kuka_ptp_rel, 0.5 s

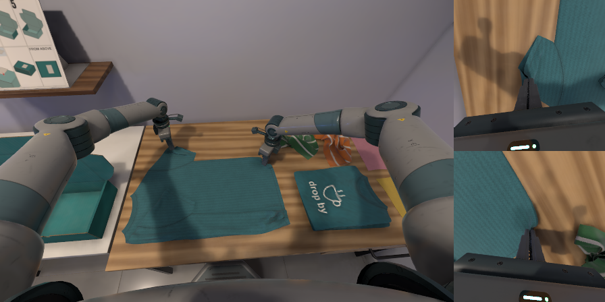R joints 75 31 -113 80 -99 57 5, 636 -225 824, 1 0 -100, 76 -65 0, 3. L joints 71 25 -98 53 85 -67 -46, 740 258 851, 0 0 -100, -97 -23 0, 2. Torso joints 864. Base. Head -3 52. Camera 133 -4 1582, 61 -3 -79, -5 -100 0

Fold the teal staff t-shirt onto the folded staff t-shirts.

R: PTP_REL {A1 0.66, A2 0.62, A3 0.12, A4 1.38, A5 -0.10, A6 0.59, A7 0.58}
R: GRIP(0.5)
L: PTP_REL {A1 -0.01, A2 -0.03, A3 0.00, A4 -0.06, A5 0.01, A6 0.00, A7 -0.04}
L: GRIP(0.0)
